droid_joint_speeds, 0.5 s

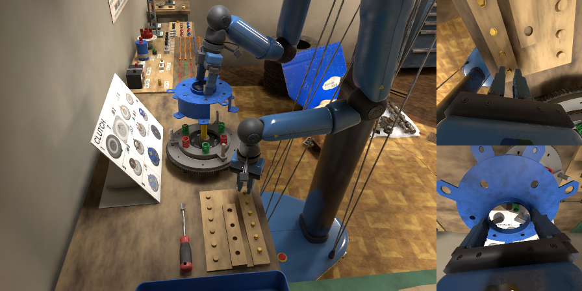R joints -24 0 124 -3 -111 9, 426 -74 268, 23 5 -97, -23 97 0, 92. L joints 1 -18 102 0 -84 -120, 316 221 52, 0 0 -100, 88 -48 0, 20. Torso joints 836. Base. Camera 476 855 742, -9 -78 -63, -99 10 1

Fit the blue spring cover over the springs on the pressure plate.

[-0.34, 0.14, -0.31, -0.10, 0.14, 0.37, 0.15, -0.01, 0.00, 0.00, 0.00, 0.00, 0.01, 0.78, 0.000, 0.000, 0.000, 0.000]
